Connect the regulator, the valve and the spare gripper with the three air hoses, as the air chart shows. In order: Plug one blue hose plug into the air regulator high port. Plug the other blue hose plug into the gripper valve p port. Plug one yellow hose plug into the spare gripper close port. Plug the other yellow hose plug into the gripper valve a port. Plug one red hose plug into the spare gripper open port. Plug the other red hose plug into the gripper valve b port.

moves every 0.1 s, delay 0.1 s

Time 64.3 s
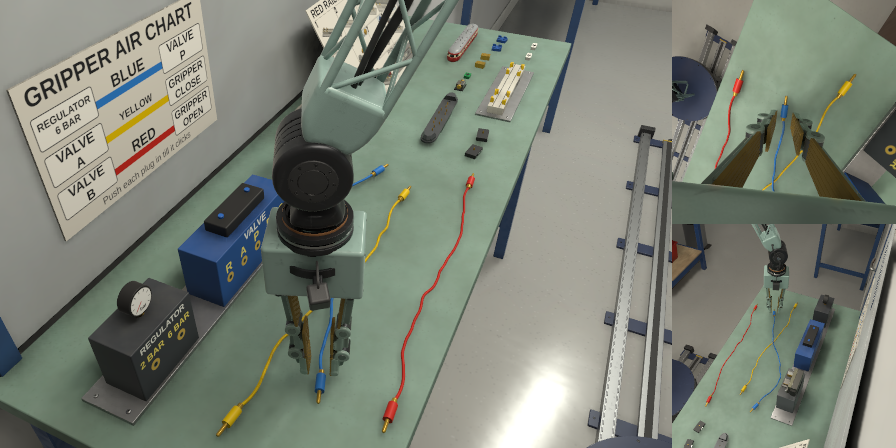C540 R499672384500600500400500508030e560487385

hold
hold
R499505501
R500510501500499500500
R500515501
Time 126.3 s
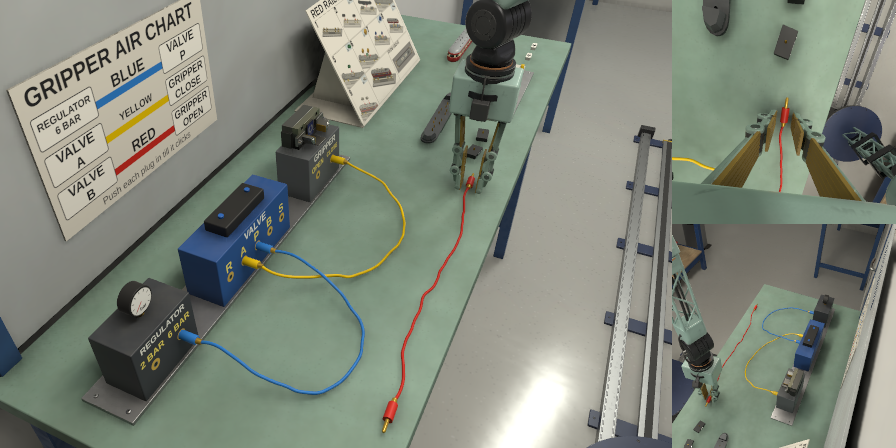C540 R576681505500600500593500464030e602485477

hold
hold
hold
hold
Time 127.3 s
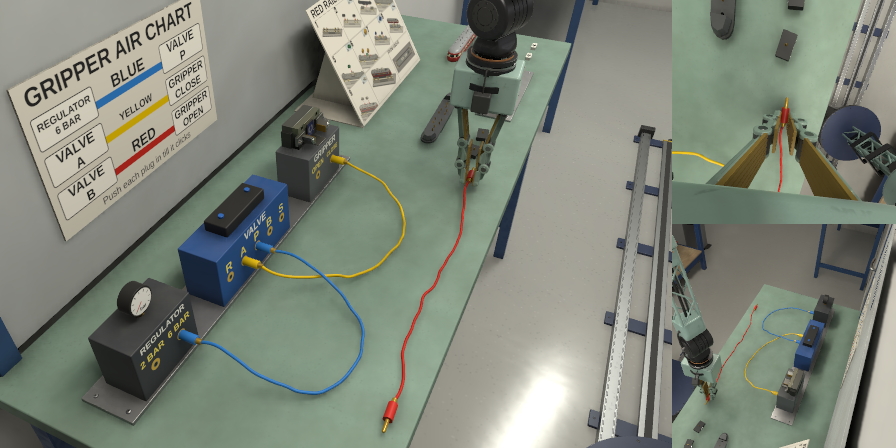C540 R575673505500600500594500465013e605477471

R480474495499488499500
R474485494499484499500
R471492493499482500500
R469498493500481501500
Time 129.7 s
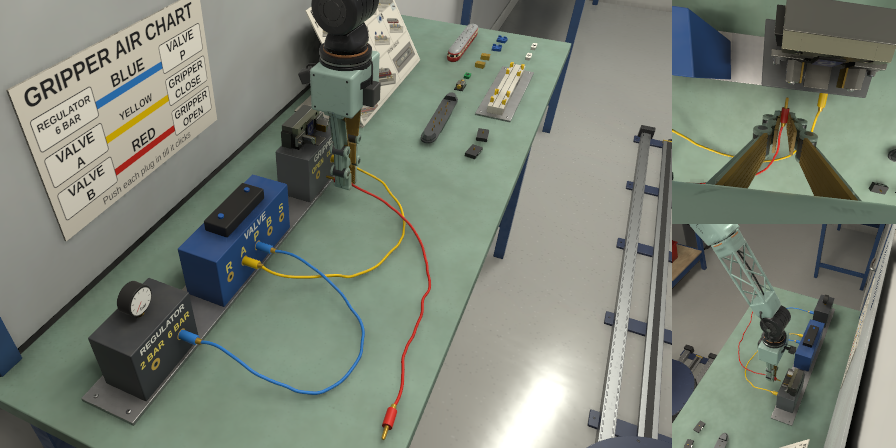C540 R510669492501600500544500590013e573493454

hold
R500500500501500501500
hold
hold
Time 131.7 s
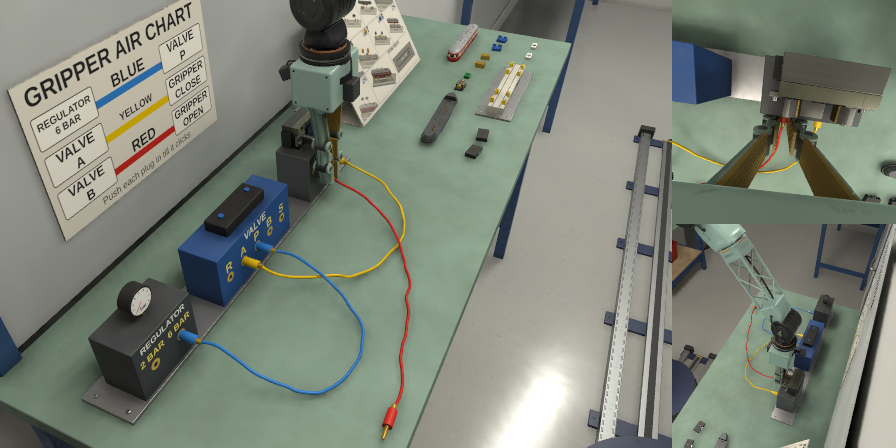C540 R502669496502600499543500590013e570499455

R499500500
R501500500
R501500499
R501500499
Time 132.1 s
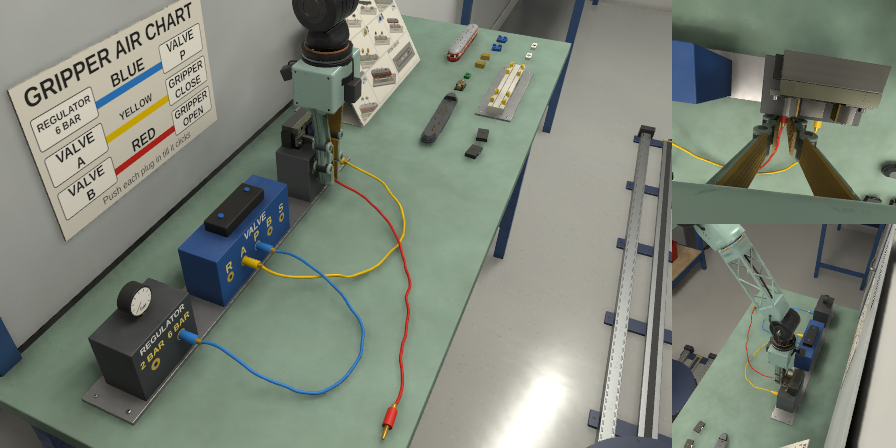C540 R502669495500600500543500590013e570498455

hold
hold
R501500499499500500517
hold
hold
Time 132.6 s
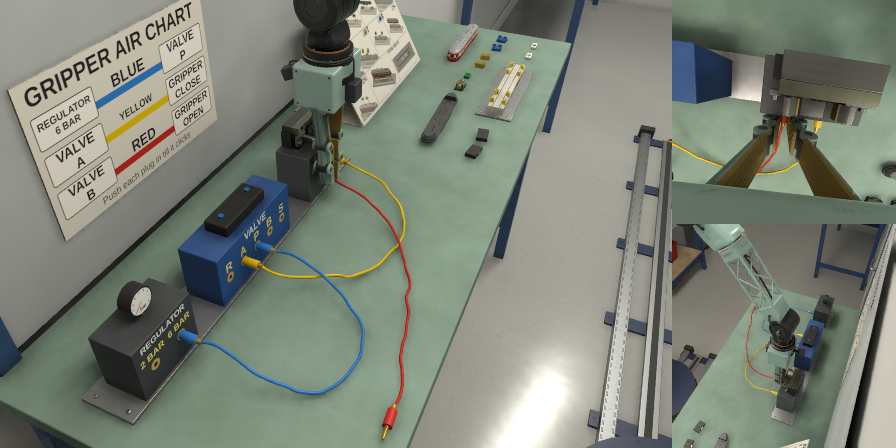C540 R502669495500600499543501590015e571498455

hold
hold
hold
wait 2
R503495499
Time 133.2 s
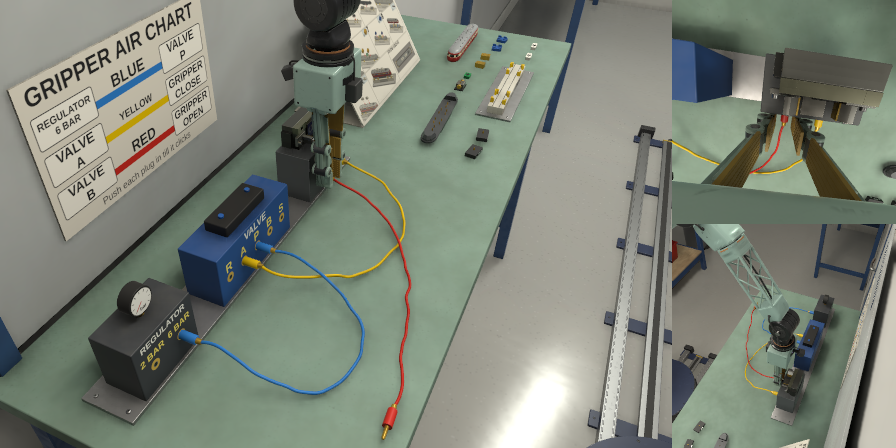C540 R502669495500600499543501590030e571498455

R506489497
R509483493500498500500
R509483489500495499500
R508488481500490499500
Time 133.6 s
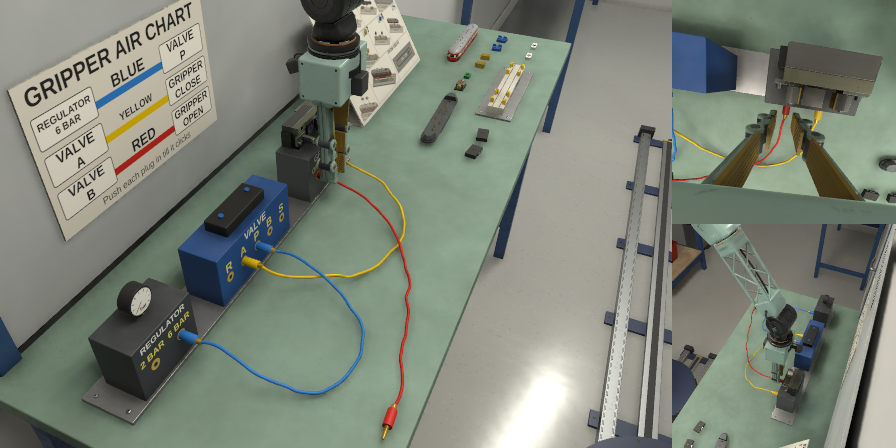C540 R505663493500600499540501592030e574492452

R507494473500486499500
R507498463500484499500
R507499455500483499500
R508500449500483500500
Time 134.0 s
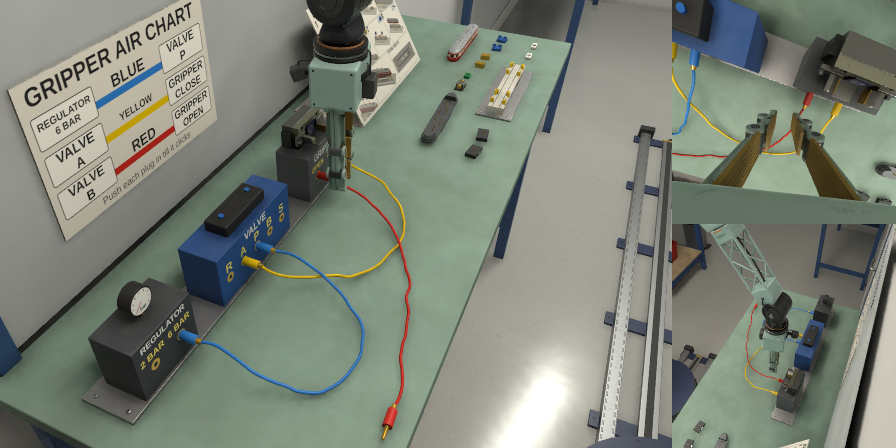C540 R508662478500600500518500598030e575486443

R508500447499483500500
R509500447499483499500
R508500447499483499500
R509500446499483499500
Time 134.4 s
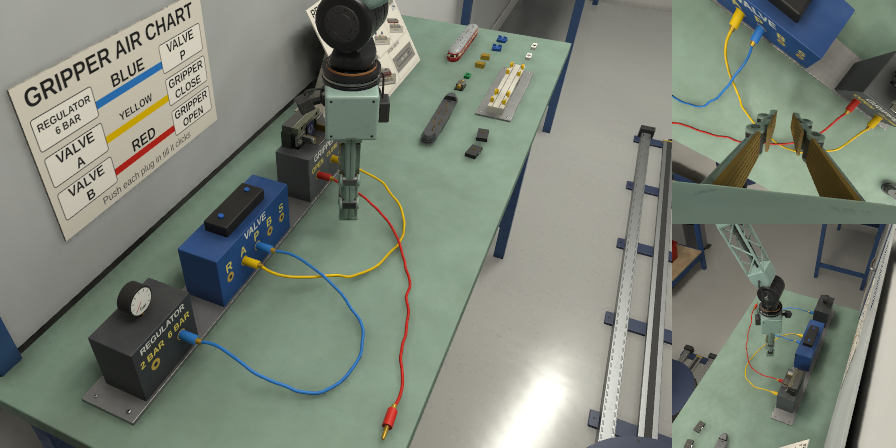C540 R511662455500600501492499600030e575480430

R509499446498484499500
R508500446498484499500
R508500447498483499500
R509500446499483499500
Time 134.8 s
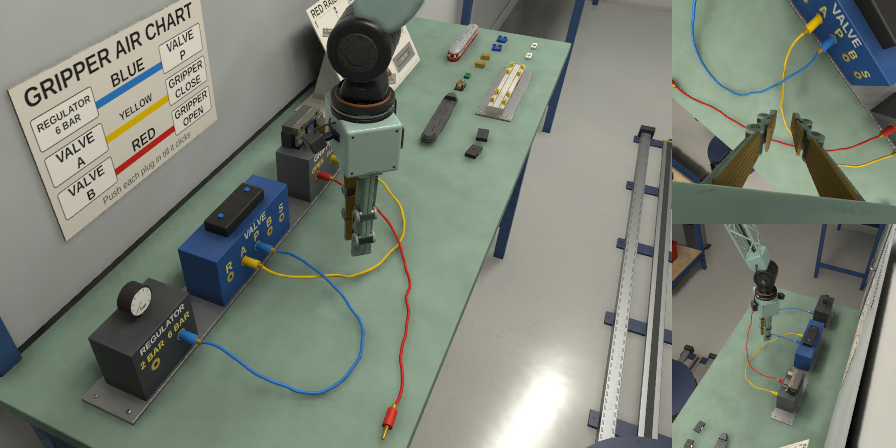C540 R515662432500600502468498595030e574476416

R509500446499483499500
R509500446498483499500
R508500447498483500500
R508500447498483499500
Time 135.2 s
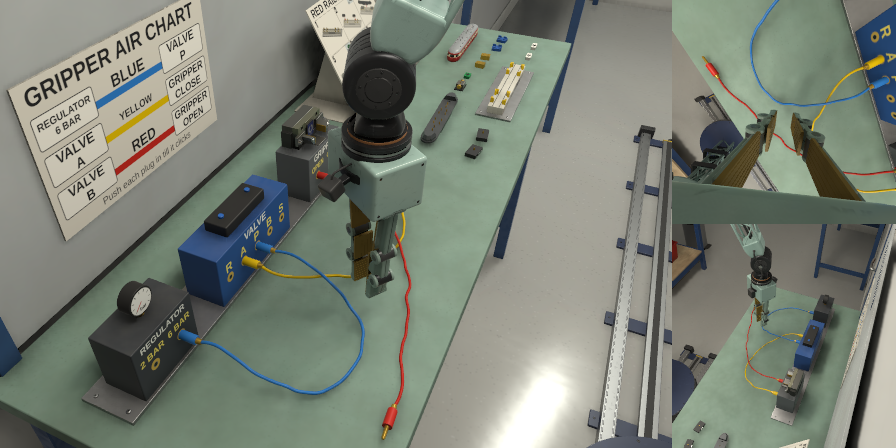C540 R519662409500600502445498583030e575473401

R508500446498483499500
R508500447498484499500
R508501448498484500500
R507502452498483500500
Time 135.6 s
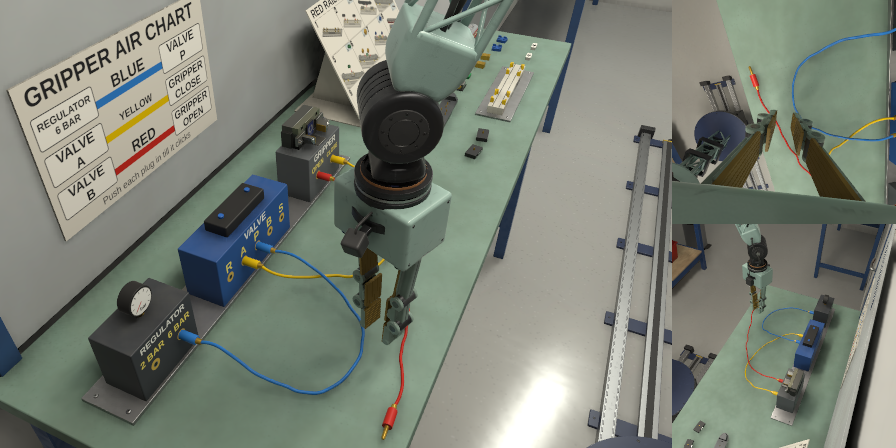C540 R522662389500600502428498570030e575472389

R506507458498483499500
R505513467498483499500
R503518475498484500500
R502518484498486500500
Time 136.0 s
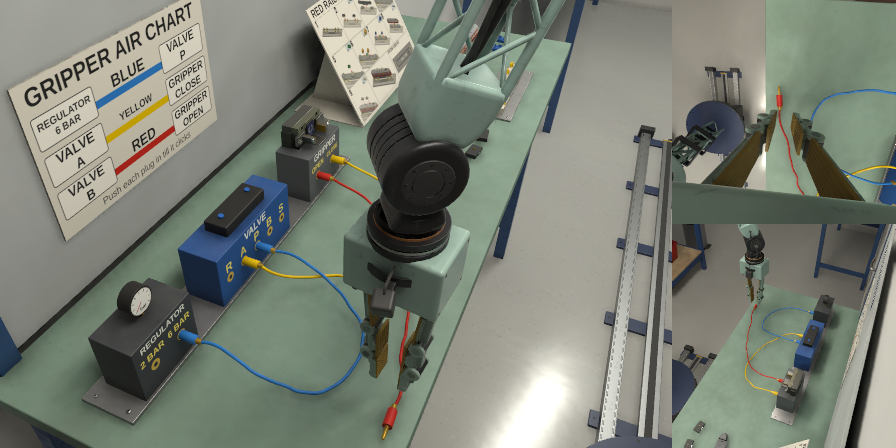C540 R524666372500600502411499547030e573474375

R501516491498489500500
R500511497499493500500
R500507500499496500500
R500503500
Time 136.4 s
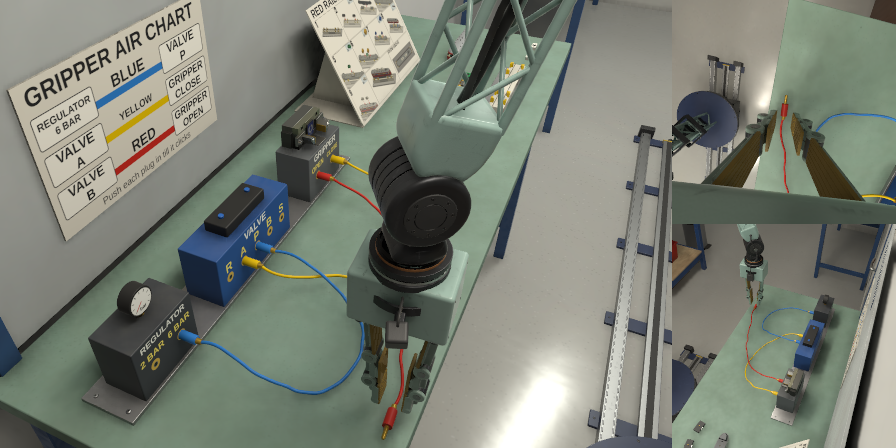C540 R525672369500600501406499535030e570478374

hold
hold
hold
R500505500
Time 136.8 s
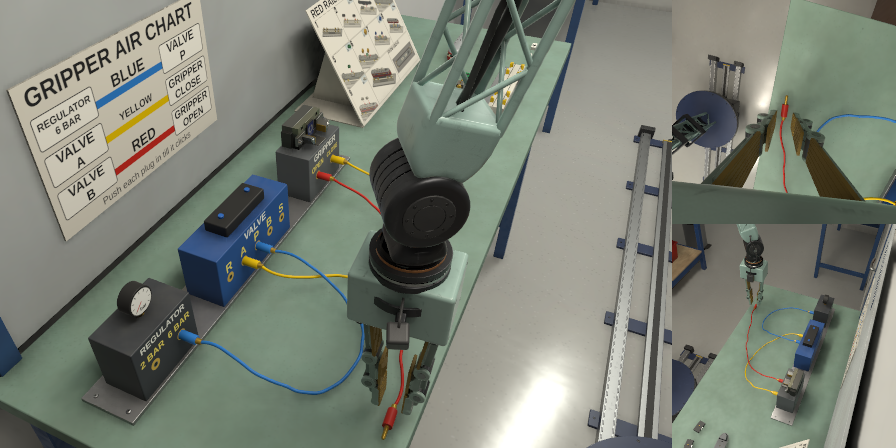C540 R525672369500600501406500535030e569478374

R500510499
R499514499499500500500
R500515500
R500514501
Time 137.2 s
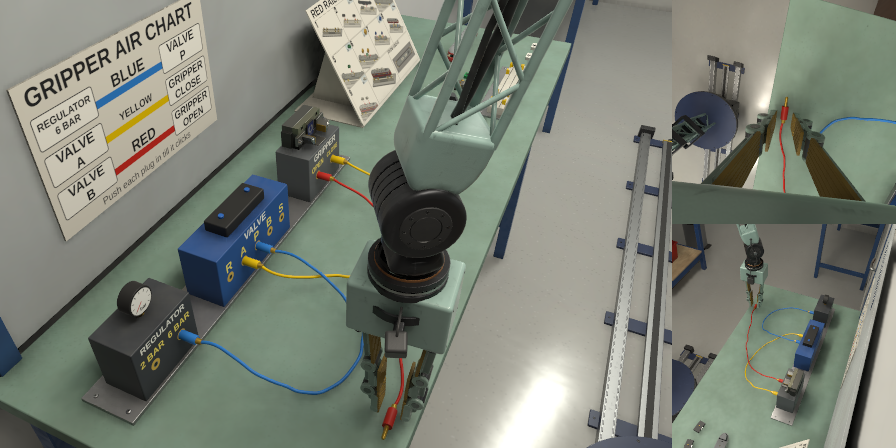C540 R525677369500600500406500535030e566482374

R500511500
R500506500
R500504500
hold
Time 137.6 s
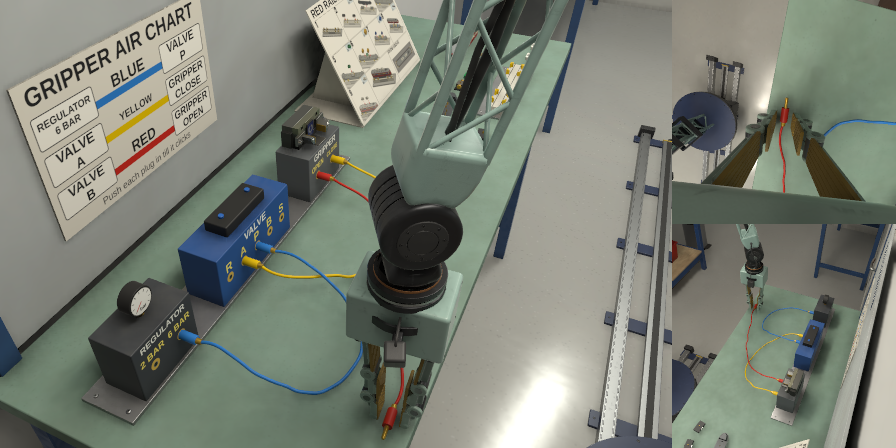C540 R524681369500600500406500535030e563484374

hold
R500500500500500500470
hold
hold
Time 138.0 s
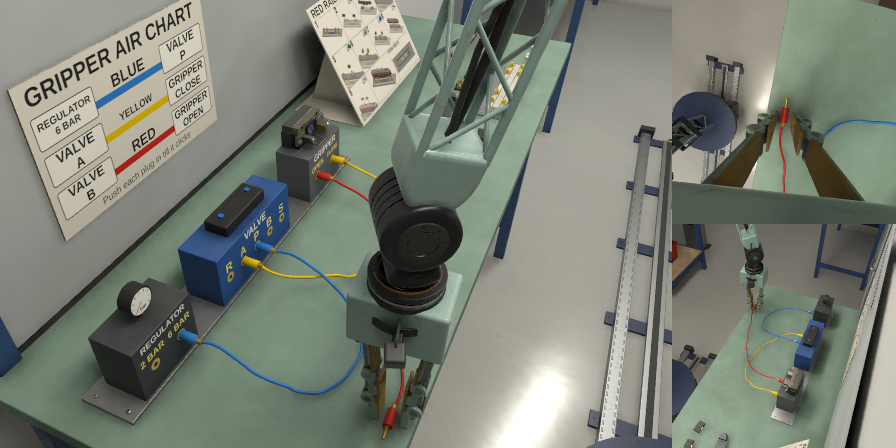C540 R524681369500600500406500535017e563485374

hold
hold
hold
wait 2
R500494500
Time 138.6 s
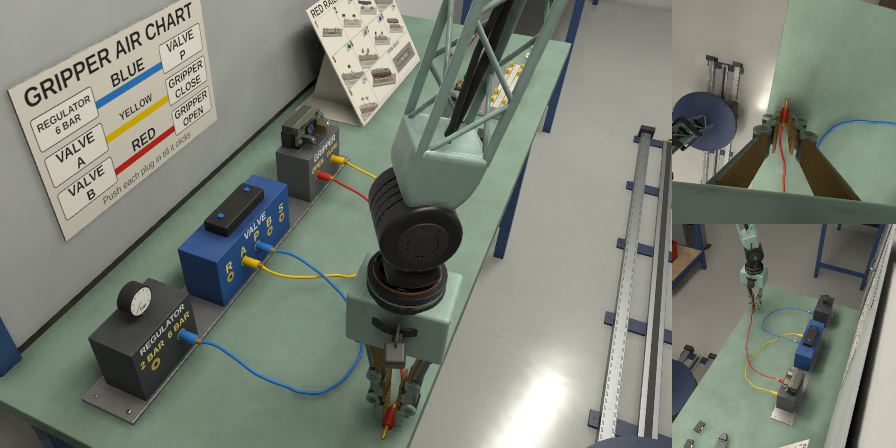C540 R524681369500600500406500535013e563485374

R500486501
R499475504
R497468508
R495468513
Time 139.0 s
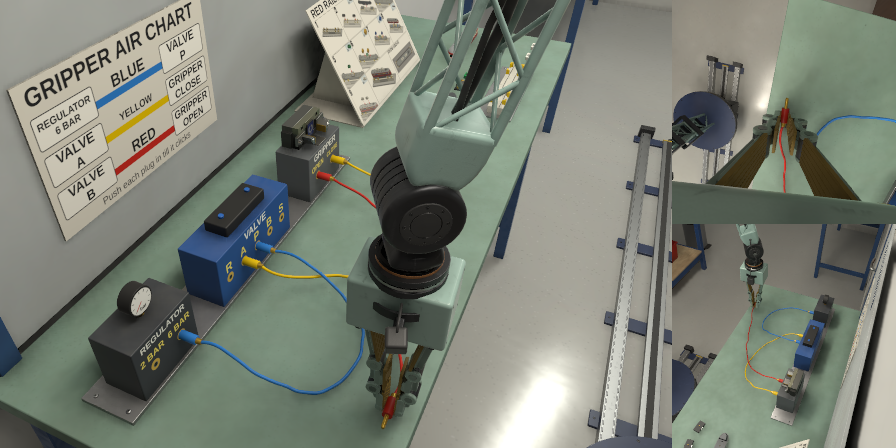C540 R524671371499600500406499535013e570478376

R492473517500501499500
R489483523500502499500
R488491527500504499500
R488498529501508500500
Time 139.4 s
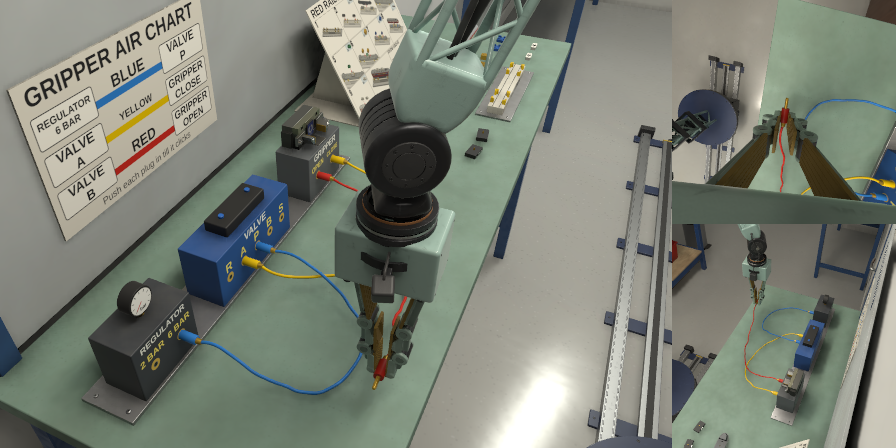C540 R521663378500600499407500537013e574473381

R488500529501514500500
R488500529501517500500
R488500529501518500500
R488500529501519501500
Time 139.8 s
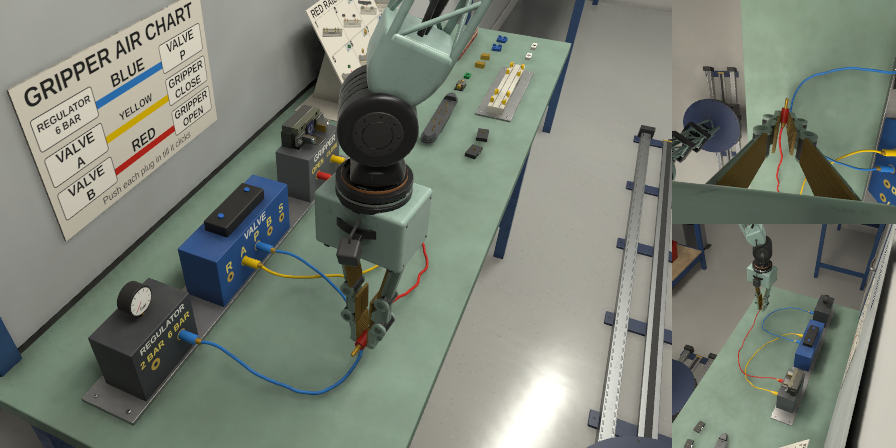C540 R515663392501600499419502558013e572475392

R488500529501519501500
R487500529501518501500
R488500528501518500500
R488500528502519500500
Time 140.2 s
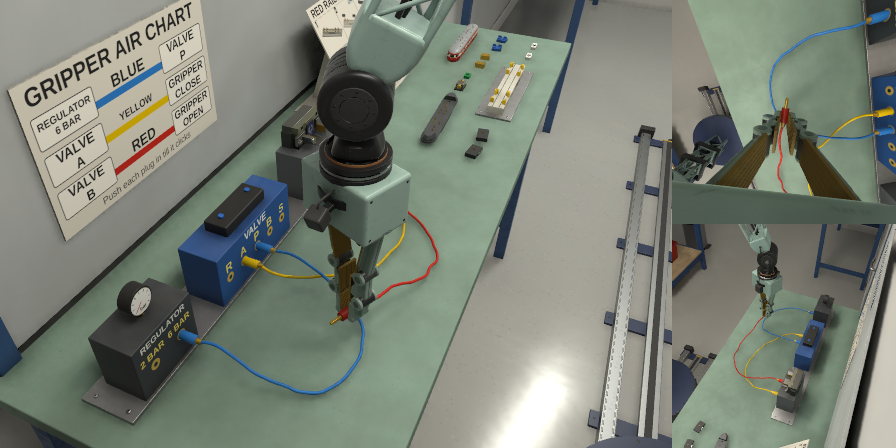C540 R510663405500600498438501579013e570477400

R488500529502519500500
R488500529501518500500
R488500529501518501500
R487500529501518501500
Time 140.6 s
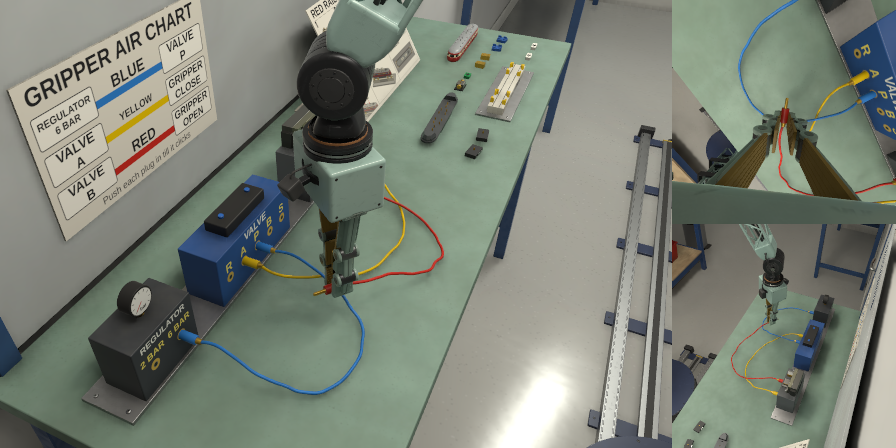C540 R505663415501600499459501591013e569479405

R488500529501519501500
R488500529501519500500
R488500529501518500500
R487501529501518501500
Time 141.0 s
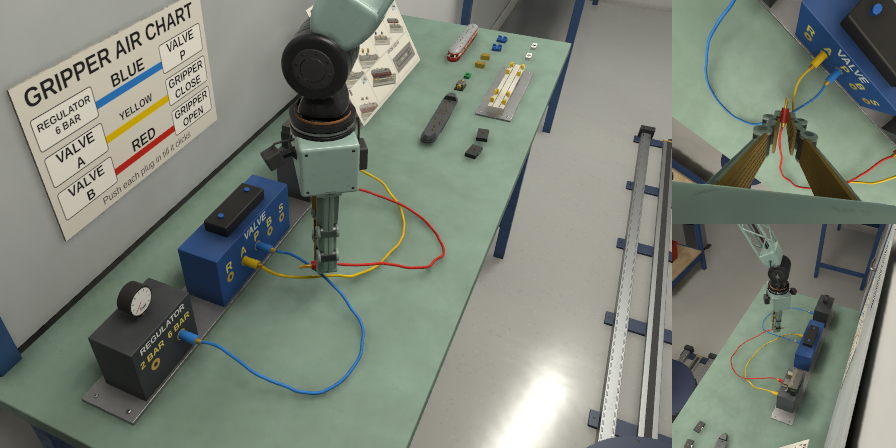C540 R499663429501600499490501599013e567483415

R488502528501518501500
R489504526501519501500
R489508524501519500500
R489511522501518500500
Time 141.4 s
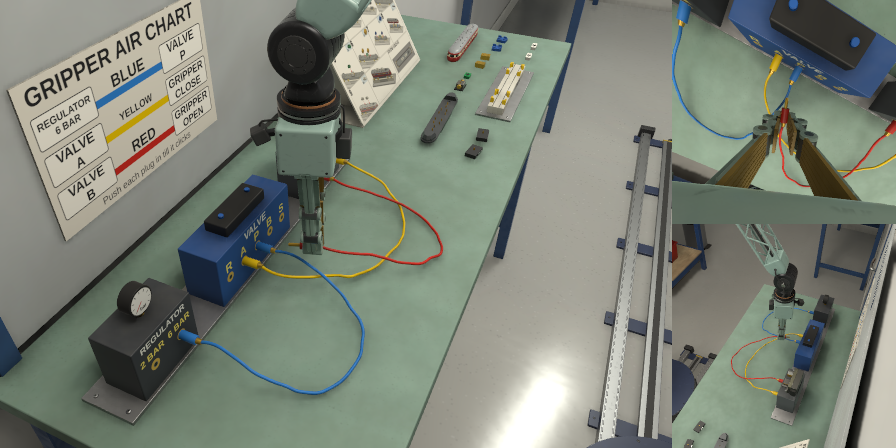C540 R495664441501600499518501598013e565487422

R488512518501517501500
R488509514501515501500
R489505511501513501500
R492503506501508501500
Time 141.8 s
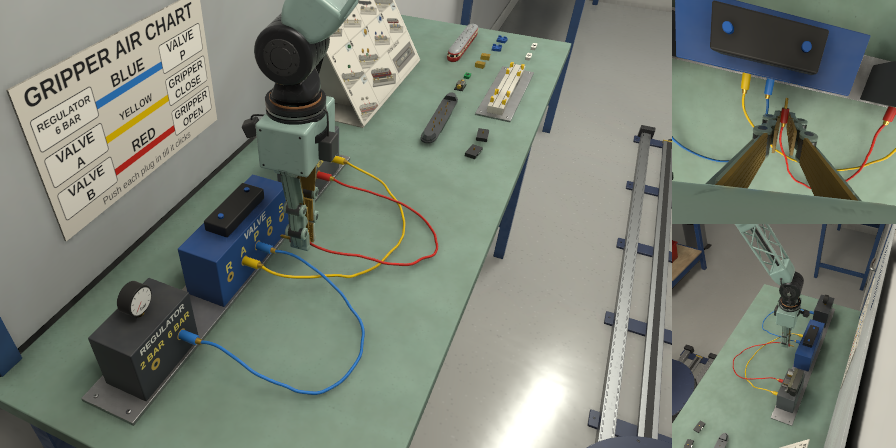C540 R490668447501600499538501593013e562492425

R496502502501504501500
R498500500
hold
hold
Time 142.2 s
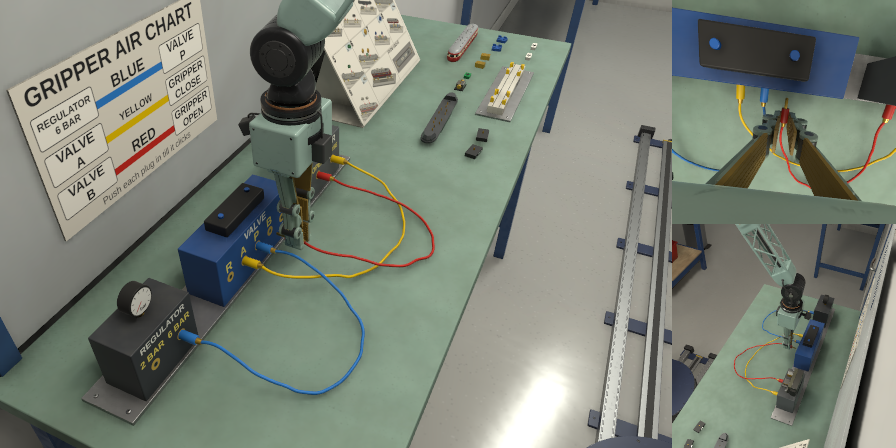C540 R488669448500600500543500590013e561493426

hold
R498500502
R496500503
R494500503
R493500503
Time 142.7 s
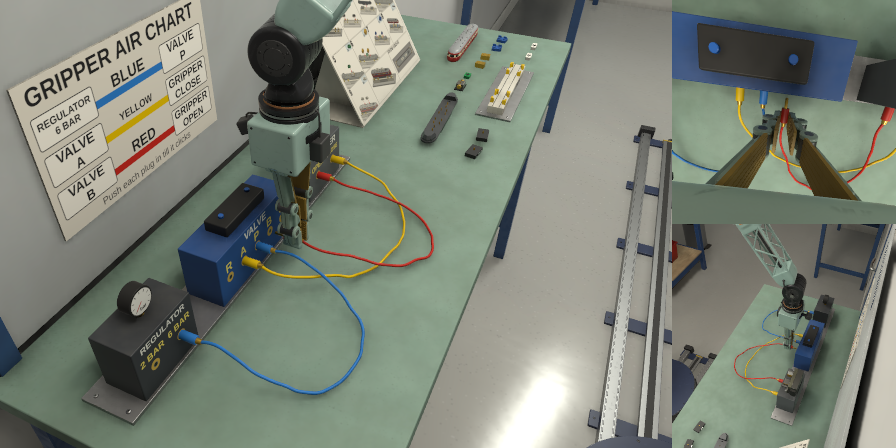C540 R487669449500600500543500590013e560494426

R492499504
R492500504
R492500504
R490500505
